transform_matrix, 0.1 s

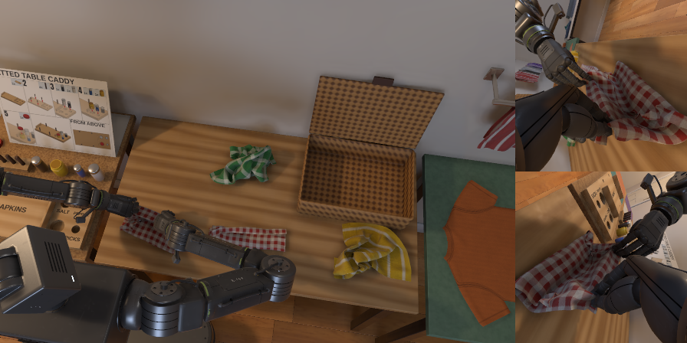R 377 -90 96, 42 -8 -90, 21 98 1, 0, tips 11 34 105, 19 42 106, 2 40 106, -10 38 102, -23 40 92. L 408 48 98, 40 -11 -91, 23 97 -1, 0, tips 12 -34 106, 19 -41 105, 5 -42 107, -11 -38 102, -23 -40 92. Base. Camera -51 -435 1420, 45 6 -89, 15 -99 1
right matrix: -0.882 0.211 0.422 0.377 0.195 0.977 -0.082 -0.090 -0.430 0.010 -0.903 0.096; gripper: 0.000; thumb: 0.011 0.034 0.105; index: 0.019 0.042 0.106; middle: 0.002 0.040 0.106; ring: -0.010 0.038 0.102; little: -0.023 0.040 0.092
left matrix: -0.885 0.233 0.404 0.408 0.206 0.972 -0.110 0.048 -0.418 -0.014 -0.908 0.098; gripper: 0.000; thumb: 0.012 -0.034 0.106; index: 0.019 -0.041 0.105; middle: 0.005 -0.042 0.107; ring: -0.011 -0.038 0.102; little: -0.023 -0.040 0.092
base: 0.000 0.000 0.000

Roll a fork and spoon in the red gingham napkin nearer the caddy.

right matrix: -0.831 0.210 0.516 0.351 0.183 0.978 -0.103 -0.086 -0.526 0.009 -0.851 0.096; thumb: 0.017 0.066 0.088; index: 0.015 0.023 0.096; middle: 0.005 0.030 0.100; ring: -0.010 0.039 0.102
left matrix: -0.830 0.235 0.505 0.384 0.196 0.972 -0.130 0.055 -0.522 -0.009 -0.853 0.099; thumb: 0.017 -0.069 0.088; index: 0.015 -0.024 0.096; middle: 0.004 -0.031 0.101; little: -0.024 -0.040 0.092
